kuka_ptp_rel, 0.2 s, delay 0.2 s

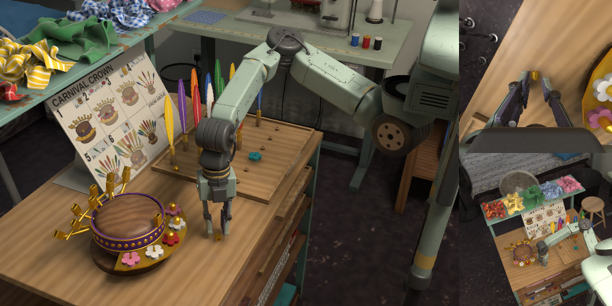R joints 19 107 -95 114 -74 76 146, 573 288 36, -3 5 -100, 81 59 0, 24. Torso joints 604. Base. Camera 154 1132 874, 35 -76 -56, -91 -42 1

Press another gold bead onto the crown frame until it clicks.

PTP_REL {A1 0.00, A2 -0.03, A3 -0.10, A4 0.10, A5 -0.10, A6 -0.10, A7 0.08}
